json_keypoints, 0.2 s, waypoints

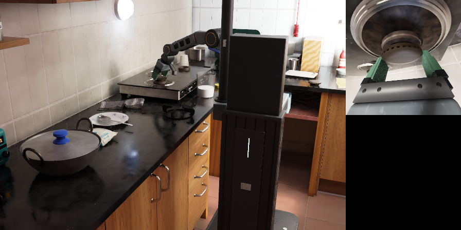R 290 675 136, 11 46 -88, -97 25 1, 82. Base. Camera -1715 -300 672, 86 38 -34, 40 -92 0
{"arm": {"points": [277.0, 619.8, 241.4, 339.9, 662.7, 135.4, 240.8, 688.3, 136.5]}, "base": [0.0, 0.0, 0.000]}

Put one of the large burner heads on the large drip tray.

{"arm": {"points": [276.1, 619.9, 238.7, 333.9, 664.0, 132.8, 245.0, 687.1, 133.7]}}
